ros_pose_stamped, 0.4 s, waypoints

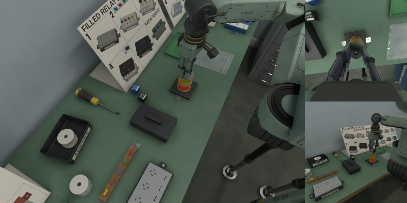R 531 -120 117, 0 0 -100, -17 -99 0, 32. Base. Camera 403 374 694, 26 -46 -85, -88 -48 -1
pose: {position: {x: 0.5307, y: -0.1198, z: 0.1172}, orientation: {x: 0.997, y: -0.083, z: 0.000, w: 0.001}}
gripper: {position: 0.0319}
base: {forward: 0.0000, left: 0.0000, turn_left: 0.000}

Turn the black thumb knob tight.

pose: {position: {x: 0.5308, y: -0.1198, z: 0.1174}, orientation: {x: 0.878, y: -0.478, z: -0.001, w: 0.000}}
gripper: {position: 0.0221}
base: {forward: 0.0001, left: 0.0000, turn_left: 0.000}
